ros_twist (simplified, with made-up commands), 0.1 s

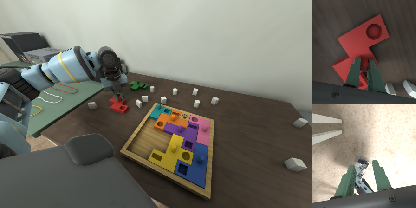R 169 -505 110, 1 1 -100, -79 -62 -1, 33. L 434 484 34, 0 0 -100, 93 -36 0, 15. Base. Head 40 40. Camera 222 55 371, 58 49 -65, 64 -77 0

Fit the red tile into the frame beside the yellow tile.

right_twist: {linear: {x: 0.000, y: 0.000, z: 0.000}, angular: {x: 0.00, y: 0.00, z: 0.00}}
right_gripper: {position: 0.033}
left_twist: {linear: {x: -0.010, y: -0.035, z: 0.120}, angular: {x: 0.00, y: -0.01, z: 0.17}}
left_gripper: {position: 0.000}
cmd_vel: {linear: {x: 0.000, y: 0.000}, angular: {z: 0.00}}
head: {pan: 0.00, tilt: 0.00}
